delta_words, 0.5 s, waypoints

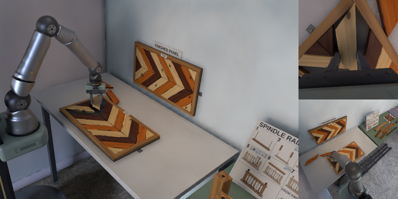R -265 848 1451, 0 100 0, 99 0 11, 43. Base. Camera 888, 3 49 87, 100 -6 0

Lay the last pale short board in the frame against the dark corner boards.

R right 1 down 19 away 3 tipaway 0 close 10 B500500500
